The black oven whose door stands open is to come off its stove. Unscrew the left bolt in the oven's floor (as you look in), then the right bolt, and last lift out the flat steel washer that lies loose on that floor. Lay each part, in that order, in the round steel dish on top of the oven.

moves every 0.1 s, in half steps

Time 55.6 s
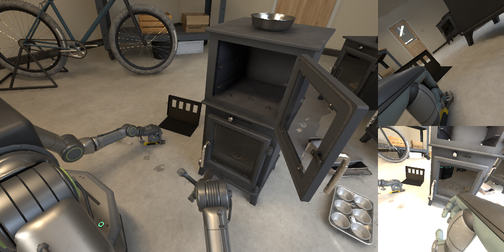C537 R512656365466591525559500581019t520530628i520582630m507552588r488547579l474546571e513632247 L459724514529593524427538442000t525447596i521444648m507448589r488452579l473454571e366666428

L512500502i499498501
L508498501
L504492500
L498482499
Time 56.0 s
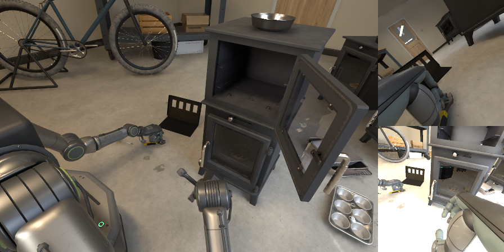C537 R512656365466591525559500580019t520530628i520582630m507552588r488547579l474546571e513632247 L460724514529593524427537442000t525447596i521444648m507448589r488452579l473454571e367665429

L493476497i499498501
L486472497
L486478497i500499500
Li500501500
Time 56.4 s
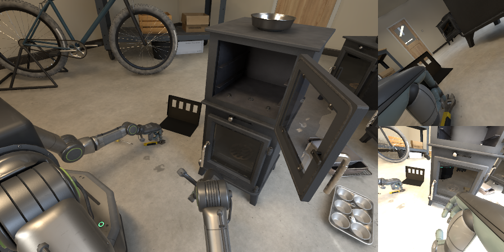C537 R512656365466591525559500580019t520530628i520582630m507552588r488547579l474546571e513632247 L459720513529593524427537442000t525447596i520442648m507448589r488452579l473454571e365666428

hold
hold
hold
L501508498499500497500
